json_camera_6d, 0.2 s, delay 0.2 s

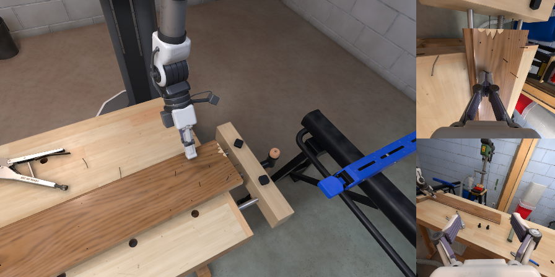R -787 -231 418, 68 64 -35, -68 38 -63, 96. L -46 37 656, 18 88 43, 41 33 -85, 0. Camera 1388, 5 -59 -80
{"right": {"position": [-0.787, -0.231, 0.418], "rotation": [0.277, -0.666, -0.693, -0.677, 0.377, -0.632], "gripper": 0.096}, "left": {"position": [-0.046, 0.037, 0.656], "rotation": [0.894, -0.332, 0.301, 0.409, 0.329, -0.851], "gripper": 0.000}}

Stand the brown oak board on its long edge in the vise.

{"right": {"position": [-0.786, -0.231, 0.418], "rotation": [0.279, -0.665, -0.693, -0.677, 0.376, -0.633], "gripper": 0.096}, "left": {"position": [-0.030, 0.035, 0.667], "rotation": [0.891, -0.339, 0.303, 0.415, 0.336, -0.845], "gripper": 0.001}}
